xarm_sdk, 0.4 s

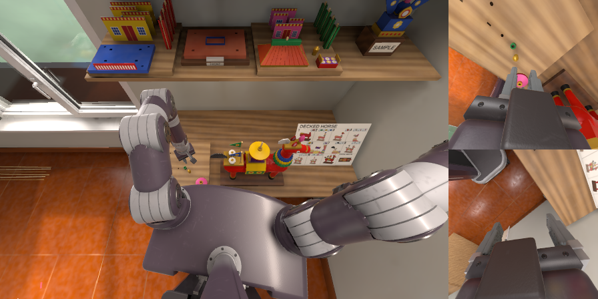R 218 -425 321, 2 -1 -100, 93 -36 2, 94. L 363 281 172, 0 0 -100, 64 -77 0, 26. Base. Camera 5 10 1072, 45 8 -89, 17 -99 0
right.set_servo_cartesian([217.8, -424.6, 321.4, 178.9, 0.1, 68.9])
right.set_gripper_position(850)
left.set_servo_cartesian([363.3, 281.4, 171.5, -179.9, 0.2, 40.0])
left.set_gripper_position(239)
base.move(0.0, 0.0, 0.0)

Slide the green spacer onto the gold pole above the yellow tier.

right.set_servo_cartesian([217.7, -424.3, 321.3, 179.0, 0.1, 68.9])
left.set_servo_cartesian([355.2, 322.9, 88.9, -180.0, -0.2, 40.0])
